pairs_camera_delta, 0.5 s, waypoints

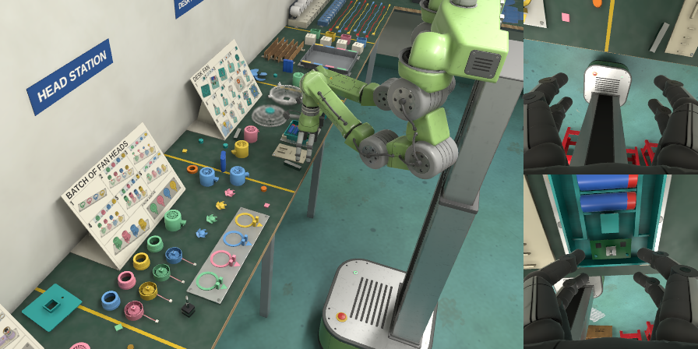R 223 -194 2037, -3 77 64, 40 -58 71, 67, tips 19 -41 147, 18 42 146, -18 40 146, -18 -40 147. L 159 -94 1670, -2 77 64, 26 -61 75, 111, tips 18 64 147, 18 -63 147, -18 -63 147, -18 63 147. Base. Camera 1197, 3 -77 -64

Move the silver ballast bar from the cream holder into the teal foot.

R: position x=-43 y=+0 z=-65 rotation rx=-0.9 ry=+20.6 rz=+17.0 grip=+19 thumb thumb_x=+0 thumb_y=-10 thumb_z=+0 index index_x=+0 index_y=+8 index_z=+0 middle middle_x=+0 middle_y=+11 middle_z=+0 ring ring_x=+0 ring_y=-10 ring_z=+0 | L: position x=-47 y=+36 z=+1 rotation rx=+1.0 ry=-24.1 rz=-19.7 grip=-31 thumb thumb_x=+0 thumb_y=-13 thumb_z=+0 index index_x=+0 index_y=+21 index_z=+0 middle middle_x=+0 middle_y=+21 middle_z=+0 ring ring_x=+0 ring_y=-21 ring_z=+0 | base forward=+0 left=+0 turn_left=+0.0
